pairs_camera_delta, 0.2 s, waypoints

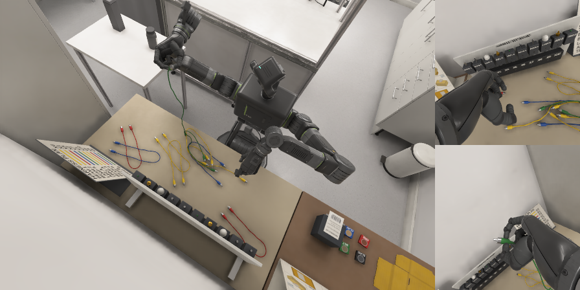R -167 -259 715, 19 98 -4, -97 18 -18, 2, tips 18 33 107, 25 56 109, 6 45 63, -10 43 55, -22 42 51. L 91 97 922, -39 26 88, 39 -82 41, 22, tips 16 -20 106, 17 -70 107, 6 -44 74, -10 -40 66, -22 -39 60. Base. Camera 1105, 9 -44 -89

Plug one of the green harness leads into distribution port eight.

R: position x=-1 y=-1 z=+0 rotation rx=-0.2 ry=+0.0 rz=+0.0 grip=-2 thumb thumb_x=+3 thumb_y=+11 thumb_z=-7 index index_x=-5 index_y=-11 index_z=-7 middle middle_x=+0 middle_y=+0 middle_z=+0 ring ring_x=+0 ring_y=+0 ring_z=+0 little little_x=+0 little_y=+0 little_z=+0 | L: position x=-48 y=-7 z=+39 rotation rx=-0.2 ry=+1.6 rz=+7.0 grip=-3 thumb thumb_x=+1 thumb_y=-3 thumb_z=-1 index index_x=+1 index_y=+3 index_z=-1 middle middle_x=+0 middle_y=+0 middle_z=-1 ring ring_x=+0 ring_y=+0 ring_z=-1 little little_x=+0 little_y=+0 little_z=-1 | base forward=+0 left=+0 turn_left=+0.0
